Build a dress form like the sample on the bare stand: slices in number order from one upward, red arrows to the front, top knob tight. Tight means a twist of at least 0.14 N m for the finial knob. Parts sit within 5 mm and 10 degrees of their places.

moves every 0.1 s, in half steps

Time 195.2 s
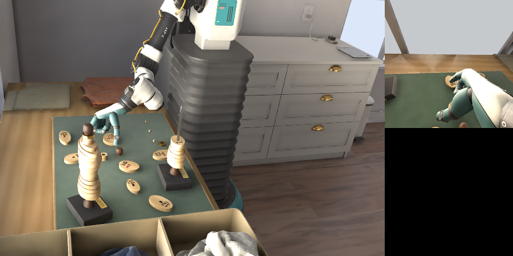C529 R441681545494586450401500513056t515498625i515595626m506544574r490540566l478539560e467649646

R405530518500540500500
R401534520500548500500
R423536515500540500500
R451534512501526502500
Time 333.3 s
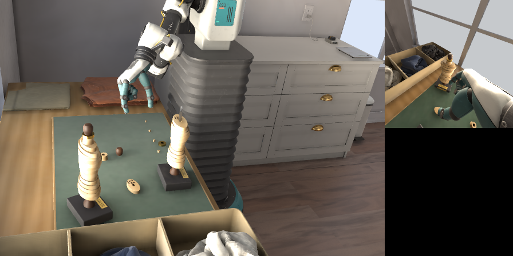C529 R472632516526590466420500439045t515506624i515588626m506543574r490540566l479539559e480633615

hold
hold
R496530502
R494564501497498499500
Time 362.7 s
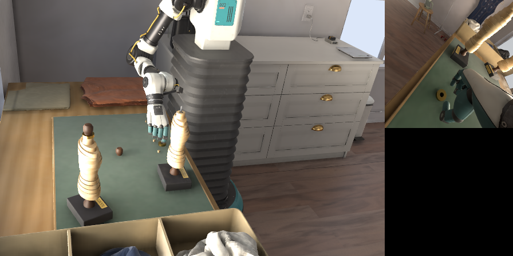C529 R490699583501600500529500404027t516518607i516576608m507544575r490540566l479539560e460652683

R512532503
R508530503
R504522500
R502514499
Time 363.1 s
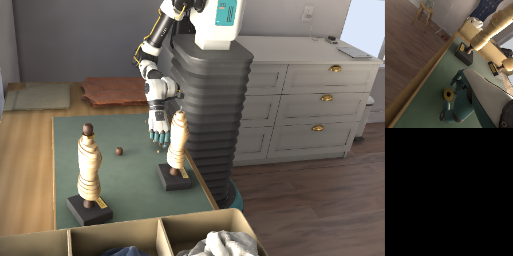C529 R492705584501600500529500404027t516518607i516576608m507544575r490540566l479539560e465655684

R502506499
hold
R501502502
Ri500501500
R501502502501502502500
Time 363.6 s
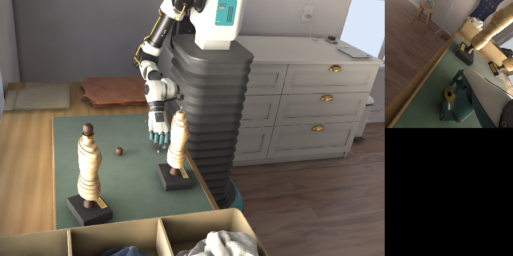C529 R492706583501600500529500404026t516518606i517575607m507544575r490540566l479539560e465655684

hold
Rt500499500i499501501
Rt500499500
hold
R503500501i499502501
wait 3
Ri499502502
hold
hold
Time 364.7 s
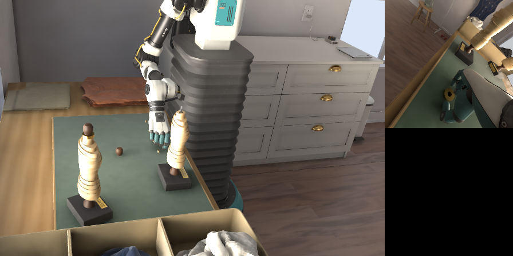C529 R492706584500600500528500404027t516518606i516575608m507544575r490540566l479539560e466655684

R500500500t501504500i501496500
Ri501495500
hold
Rt500503500i500495500
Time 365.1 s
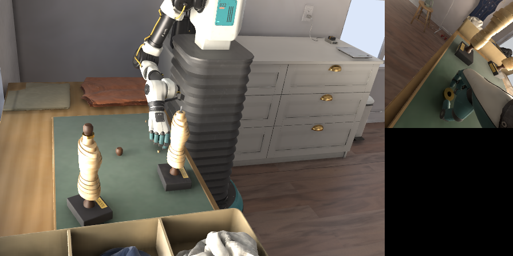C529 R492706583500600500528500404022t517521606i517572607m507544575r490540566l479539560e466655684

Ri500495500
Rt499499500i500495500
R503498501t500496500i501495500
R503498501t500496500i501495500
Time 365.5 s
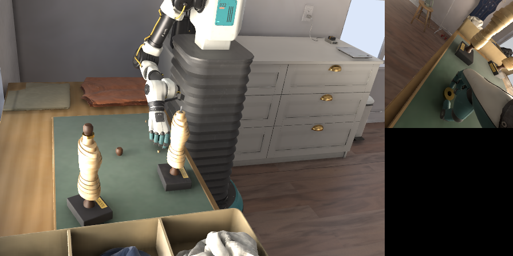C529 R492706583500600500528500404020t516520606i517566607m507544575r490540566l479539560e466655684

hold
Ri500495500
Ri500495500
hold
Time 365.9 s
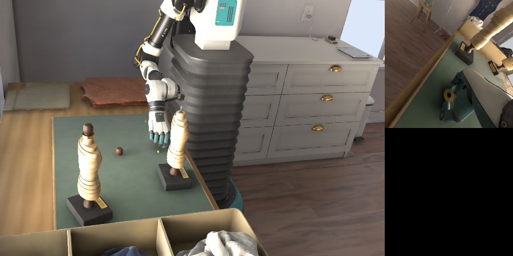C529 R492706584500600500528500404019t516519606i518562608m507544575r490540566l479539560e466655684

Rt500502500i500500499
Rt500505499i500498498m500499497r500500498l500500498
Rr500500497l501500497
R502500499t500504499i500496499m500500497
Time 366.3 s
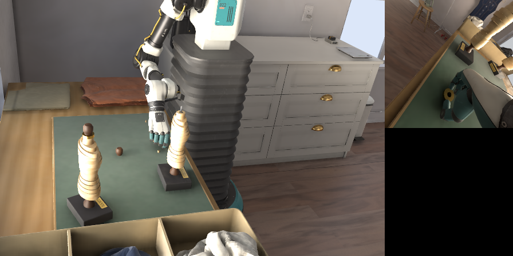C529 R492706584500600500528500404016t516522606i518563607m507543572r490540564l479539557e466655684

Rm500500497r500500497l501501497
Rm500500497r500500497
Rm500500497l500500498
Rm500500497r500500497l500500498
hold
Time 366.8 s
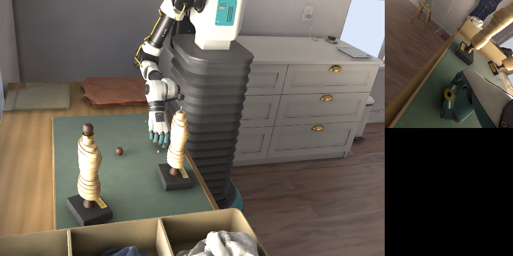C529 R492706584500600500528500404016t516522607i518563607m507544568r490540560l479540554e466655684

Rm500500497r500501498l500501498
hold
hold
R502492499m500501499r500501499l500501499
R502484499
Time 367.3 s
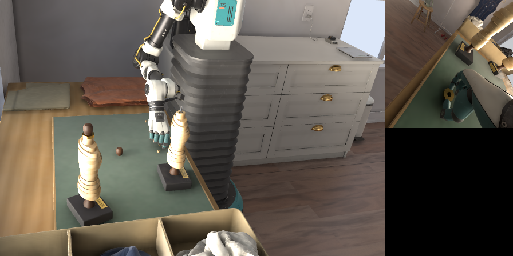C529 R492705584500600500528500404016t516522607i518563608m507544565r490541558l478541552e466655684

R504472498
R505464497
R508454494
R512446488
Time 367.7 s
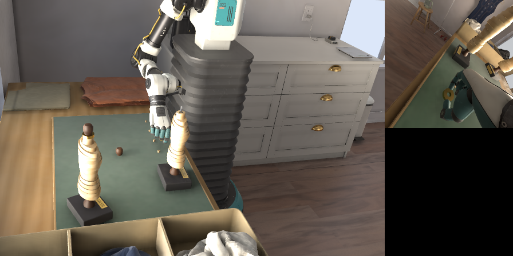C529 R492700583500600500528500404016t516522607i518563608m507545565r490542558l478542552e464654683

R518438482
R526430475500502500500
R531424467
R535418461
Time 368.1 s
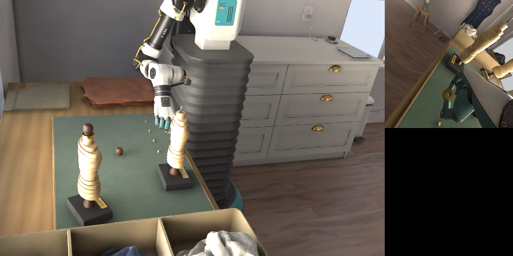C529 R497685577500600500527500404016t516522607i518563608m507545565r490542558l478542552e466655676

R536408459
R532400456
R531390454500502500500
R529386453
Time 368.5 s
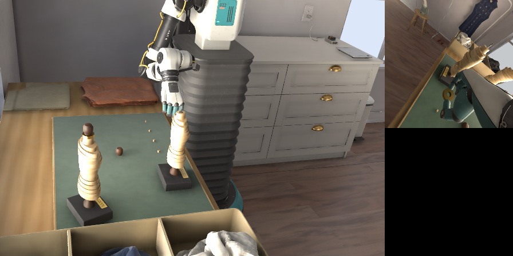C529 R502666569500600500526500404016t516522607i518563608m507545565r490542558l478542552e474657660

R528384451
R523384447
R521388437500498500500
R516396428
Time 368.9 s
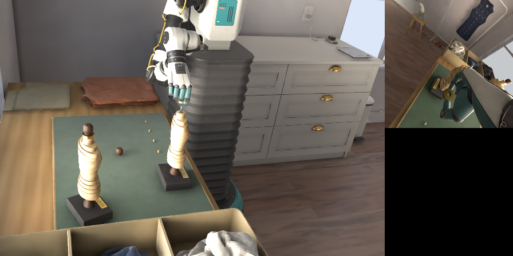C529 R506647559500600500527500404016t516522607i518563608m507545565r490542558l478542552e484652638

R511410413500498500500
R505428400
R498452390500498500500
R493474393498498501500
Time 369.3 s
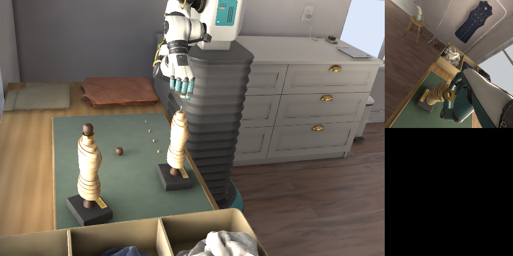C529 R506632537500600501528501404016t516522607i518563608m507545565r490542558l478542552e491639618

R493498415498498501500
R495514443
R499516474
hold
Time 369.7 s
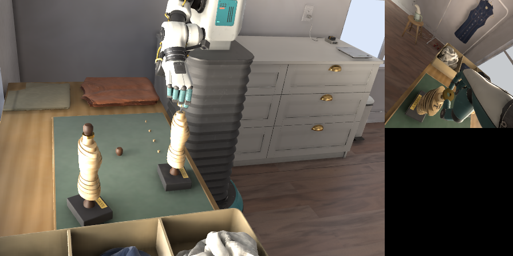C529 R504634526500600501529501404016t516522607i518563608m507545565r490542558l478542552e493633612

hold
hold
hold
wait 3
R501496506
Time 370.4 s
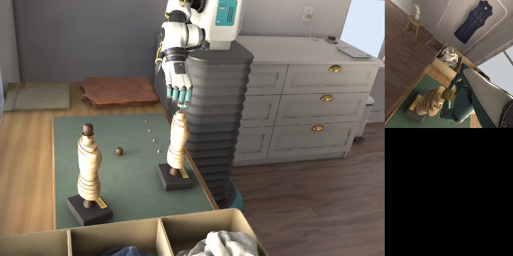C529 R504635526500600500528500404016t516522607i518563608m507545565r490542558l478542552e493633613

hold
hold
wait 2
R503498501
R503500501
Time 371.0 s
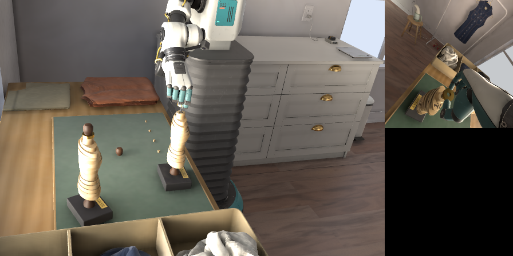C529 R504635527500600500528500404016t516522607i518563608m507545565r490542558l478542552e493633613

R501502502
R501502502
R501502502
R502502504
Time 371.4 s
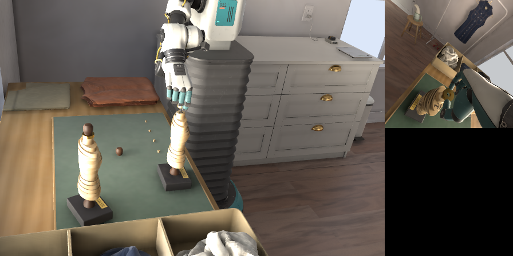C529 R504636526500600500528500404016t516522607i518563608m507545565r490542558l478542552e493634613

R502504504
R502504504
R501504502
R501506502
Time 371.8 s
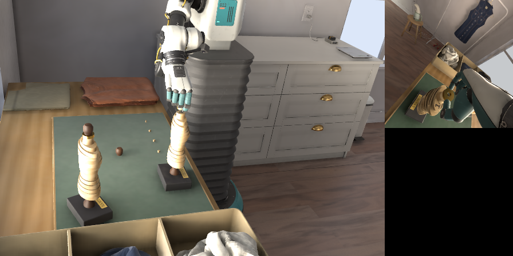C529 R504637526500600500528500404016t516522607i518563608m507545565r490542558l478542552e493634614

hold
hold
R502496504
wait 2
R502500504
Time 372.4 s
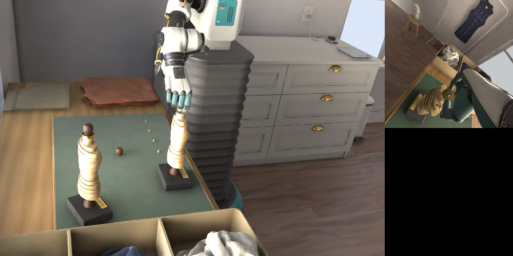C529 R504638526500600500528500404016t516522607i518563608m507545565r490542558l478542552e493635614

R502504504
R502506504
R502506504
R502506504
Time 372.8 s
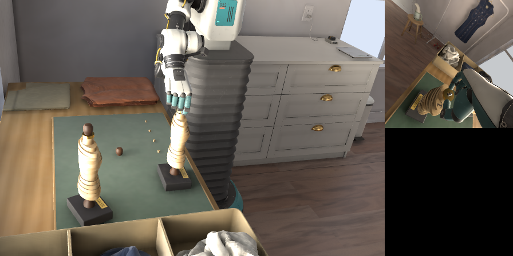C529 R504640527500600500528500404016t516522607i518563608m507545565r490542558l478542552e493636615

hold
hold
R501496502
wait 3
R502496504t500501500i501497500r499501499
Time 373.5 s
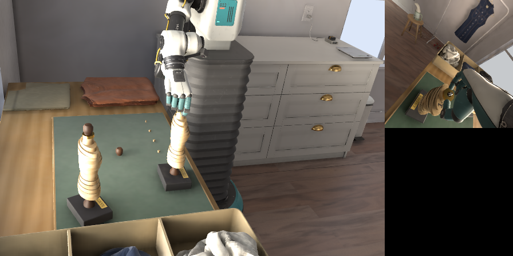C529 R504641527500600500528500404016t516522607i518563608m507545565r490542558l478542552e492636615

Rt502497507i499505510m499497511r499501500
Rt500486515i499522517m498504535r500500502l501499501
Rt498475517i501536515m499538557r500498504l501499504
Rt499471510i504533507m502556549r500499503l500499503
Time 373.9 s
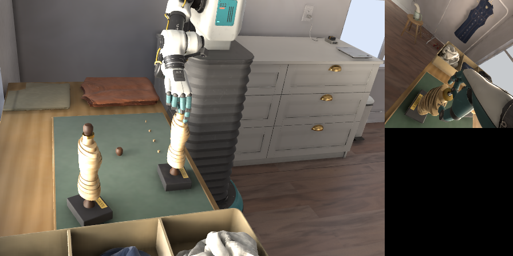C529 R504640527500600500528500404041t517509622i518587625m504543596r490542560l479541553e492636615

R502500504i504515500m505558529r500497504l500499505
Rt500491498m502550516r500498503l500499504
Rt499496499i503504499m499540503r500499503
Rt499497499m498514499
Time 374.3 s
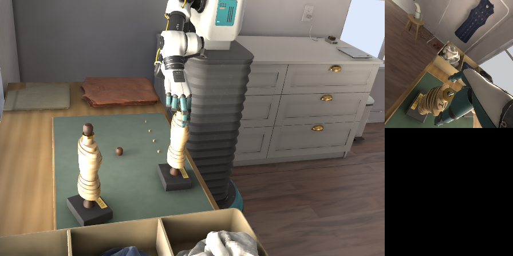C529 R504641526500600500528500404096t516489623i523601626m507606625r490539564l479539558e492636615

Rm499505499r500501501l500500501
Rm500498500r500501501
R482488504498496501500t500511502i500488501m500486501r500501502
R449482500498492501500t500516502
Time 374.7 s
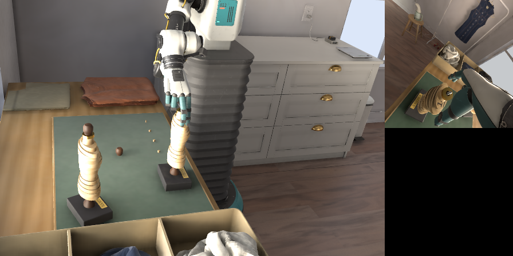C529 R502640527500600500530500405092t515493624i523598626m506601626r490540566l478539559e491636615

R420498509500484500500t500515501i500488500m500488500r500500501
R411536532500478500500t500510500i500491500m500489500
R415574554500474500500t500509500i500490500m500489500
R425588565498472501500t500502500i500498500m500498500
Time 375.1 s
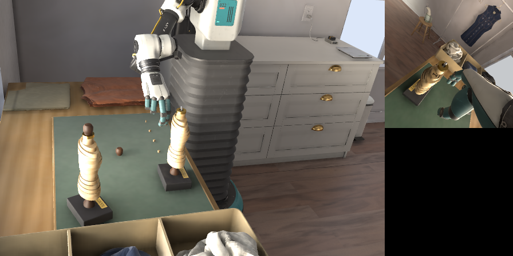C529 R485649534499600500544500410063t515508625i523585626m506587626r490540566l478539559e469636623

R425590565498472501500t500511499i500495499m500496499r500500498l501500499
R420588560500472500500t500500499i500499500m500498500r500500499l501500500
R414584557502474499500t500510499i500494500m500492499r500500498l501500499
R411584556502474499500t500498500i500499500m500497500r500500501l500500501
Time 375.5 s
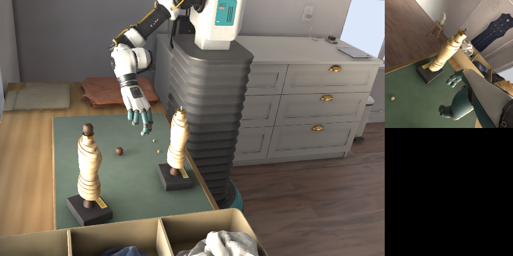C529 R470667546499600500560501420053t515514624i523582626m506583625r490540565l479539559e445631640

R412586557501476497500
R419584558501476497500
R436578551501480497500
R456568539500486500500
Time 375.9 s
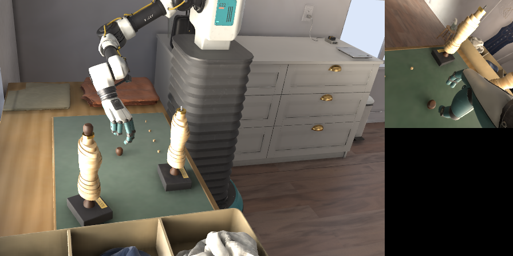C529 R455683556500600500571500430056t515511624i523583625m506583625r490540566l479539560e433621650

R477546522
hold
R502502504
hold
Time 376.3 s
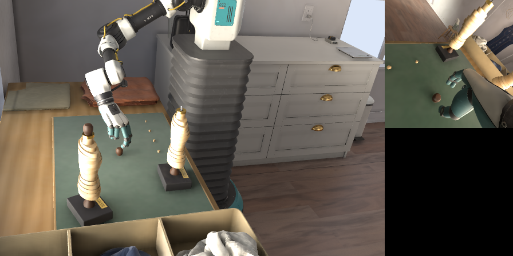C529 R453688558500600500572500431056t515511624i523583625m506583625r490540566l479539560e433622651

hold
hold
R503510507t500505500i500495500m500495500
R507524510
R509536514i500495500
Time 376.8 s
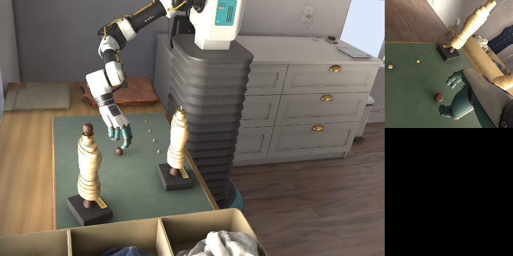C529 R453691559500600500572500431050t515514624i523579625m506579625r490540566l479539560e434624652

R507536510500498500500t500504500i500495500m500495500
R503534507t500504500i500495500m500495500
R502528504i500495500
R503516501t500504500i500495500m500495500
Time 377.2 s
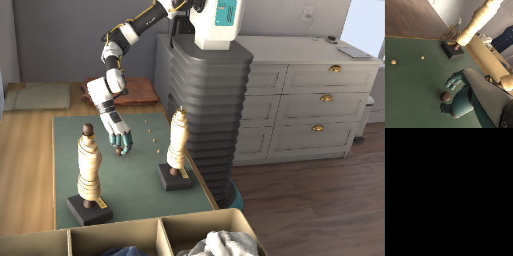C529 R454698561500600500573500432040t516519624i523573625m506574625r490540566l479539560e437629653

R503508501t499504500i500496500m500496500
Rt499504500i500495500m500495500
Rt500504500i500496500m500495500
Rt500504500i500496500m500496500
